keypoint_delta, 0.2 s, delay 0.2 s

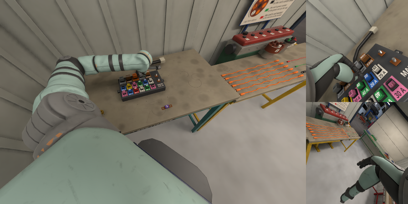R 580 198 -67, 0 100 0, 87 0 50, 81, tips 13 -10 103, 18 89 104, 3 90 105. L -71 458 496, 0 100 0, 27 0 -96, 0, tips 8 -41 101, 16 -33 101, 6 -37 56. Base. Camera 556, -3 84 54, 100 3 0

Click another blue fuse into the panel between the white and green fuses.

R500500501 L500508501501500500500500500t503511502i501487504m500500503 B500500500
